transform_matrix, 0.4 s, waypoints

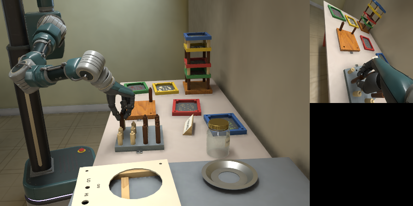R 238 -653 85, 1 0 -100, 89 46 1, 6, tips 16 38 124, 24 60 125, 6 58 125, -10 40 63, -21 39 57. Base. Camera 56 -1616 469, 29 90 -33, 95 -32 -4
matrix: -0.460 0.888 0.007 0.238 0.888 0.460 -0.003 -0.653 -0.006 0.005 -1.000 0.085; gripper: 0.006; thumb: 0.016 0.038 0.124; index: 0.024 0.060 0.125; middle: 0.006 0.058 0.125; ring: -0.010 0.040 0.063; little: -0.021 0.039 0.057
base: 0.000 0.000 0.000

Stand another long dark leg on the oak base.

matrix: -0.461 0.888 0.006 0.297 0.888 0.461 -0.003 -0.595 -0.005 0.004 -1.000 0.097; gripper: 0.000; thumb: 0.018 0.060 0.114; index: 0.022 0.047 0.120; middle: 0.005 0.048 0.120; ring: -0.010 0.040 0.059; little: -0.020 0.039 0.054
